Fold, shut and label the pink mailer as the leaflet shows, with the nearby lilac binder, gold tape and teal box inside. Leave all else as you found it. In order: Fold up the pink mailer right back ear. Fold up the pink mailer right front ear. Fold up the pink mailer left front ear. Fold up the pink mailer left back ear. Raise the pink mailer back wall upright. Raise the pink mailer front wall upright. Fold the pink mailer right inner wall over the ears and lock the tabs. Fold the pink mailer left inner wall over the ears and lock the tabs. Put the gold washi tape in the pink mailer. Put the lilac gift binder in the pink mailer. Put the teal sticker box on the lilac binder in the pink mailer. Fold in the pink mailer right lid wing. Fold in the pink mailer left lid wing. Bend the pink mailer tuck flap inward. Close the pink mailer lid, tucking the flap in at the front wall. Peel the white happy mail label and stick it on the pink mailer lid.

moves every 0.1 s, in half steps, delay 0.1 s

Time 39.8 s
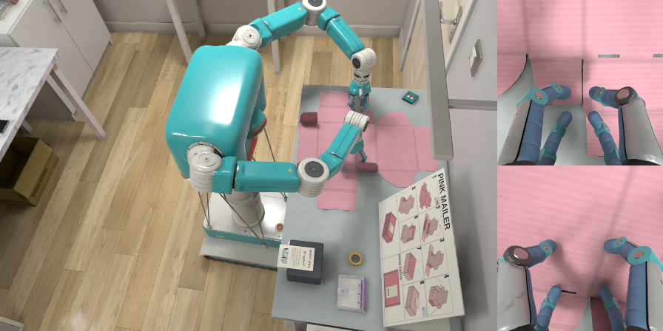C557 R557833464500600500578500438076t500455623i545500623m500545623r455500623e513766407 L571829523497598479422484439034t500524623i524500623m500476623r477500623e528760589

R500524500 L514526500
R499524499500500500500 L501512490
Rm500500501 L499504479
L499502482r499500501
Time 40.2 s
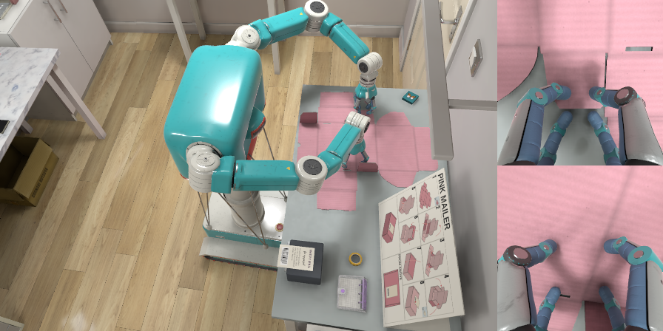C557 R558834464501600499580499440076t500455623i545500623m500545622r454500622e513767409 L576835523498598479422485439033t500524623i524500623m500477623r477500623e530764585

Rr502500502 Lm500499501r499500501
Ri500500501 Lr499500501
hold
Rm500501502
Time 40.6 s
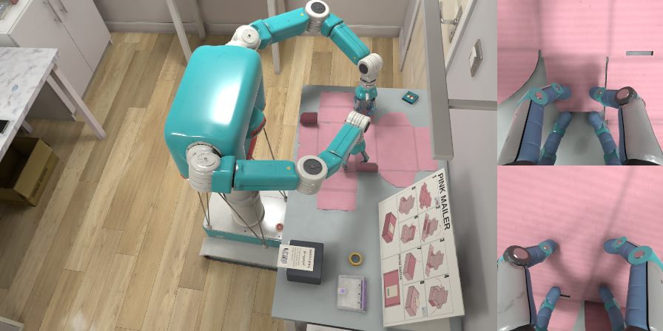C557 R558834464500600499580499440076t500455623i545500623m500545622r454500622e513767409 L576834522498598480422486439035t500524623i524500623m500476623r476500623e531764584

Rr503500502
L497502492486500503500
L497498494470500504500
Ri499500501 L496494496460500505500m500501501
L497490494459500504500
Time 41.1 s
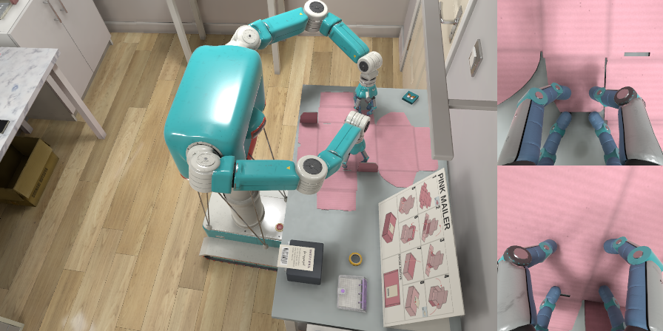C557 R558834464501600498580498439076t500455623i545500623m500545623r454500623e513767410 L576834522497595468423477441035t500524623i524500623m500475623r475500623e527766589

L499480493462500504500r502500500
Rr504500502 L500472492467500504500m500504499
L500464486477500503500r505500499
L499464479487500501500m500506498
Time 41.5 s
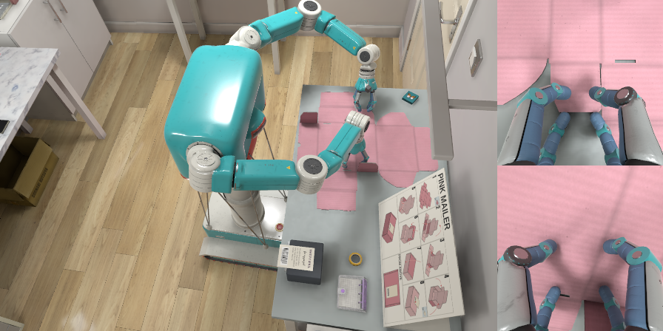C557 R558834464501600498580498439076t500455623i544500623m500545624r453500623e513767410 L576830523494584447424462448038t500524623i524500623m500472625r472500624e523768594

Ri501500500r505500501 L496464473493502501500m500507498r506500499
L496466470m500508497r507500498
Rr506500501 L497480486499500501500r508500498
L500496508503500500500m500508497
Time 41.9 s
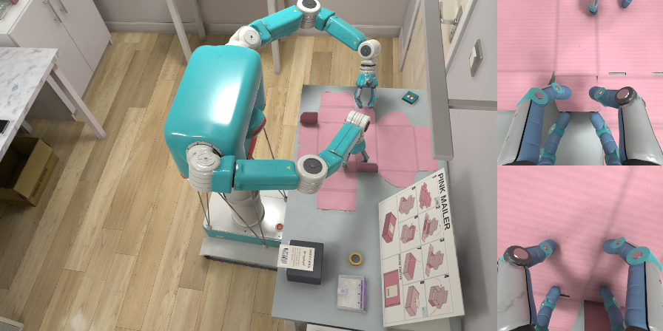C557 R558834464501600498580498439077t500455623i544500623m500545624r453500623e513767410 L575823520494583444423460449037t500524623i524500623m500473624r473500624e523766594

Rr506500501 L504524527507500499500m500501500
Rm500501500 L504554533510500499500m500497501r499500500e496510501
Rm500501500r507500501 L504556518507500499500r497500501e499516496
Rm500500499 L503538503506500500500e501514493
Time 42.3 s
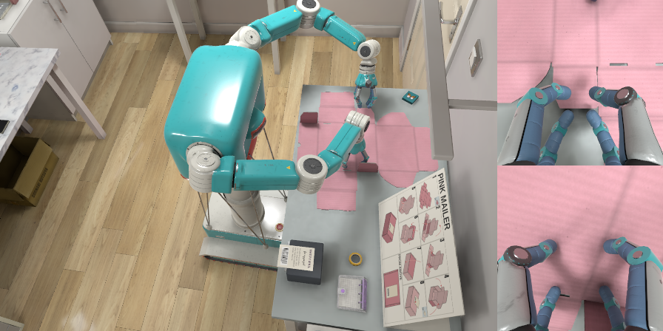C557 R558834464501600498580498440077t500455623i545500623m500545623r454500623e513767410 L576828524494585448423463448031t500524623i524500623m500479622r480500622e523767594

Rm500499500 L500518489e506506492
Rm500500501r508500501 L500504480r499500500
Rm500500501 L499490479497500500500
L499476482493500501500r498500500
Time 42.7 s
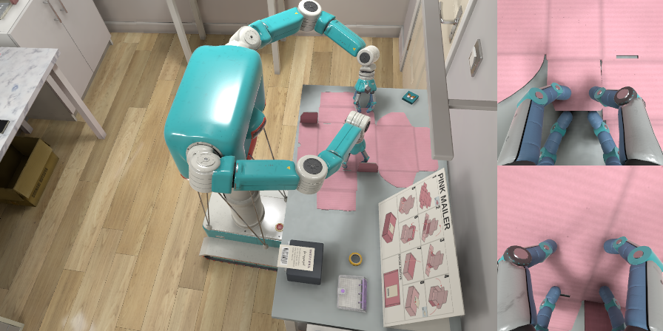C557 R558834464500600498580499440077t500455623i545500623m500546623r454500623e513767410 L575833522495586450423464447033t500524623i524500623m500477623r477500623e524769592

L500464480r499500500
Rr508500501 L500460475
Rm500499501 L499460465
Rr509500501 L497462458
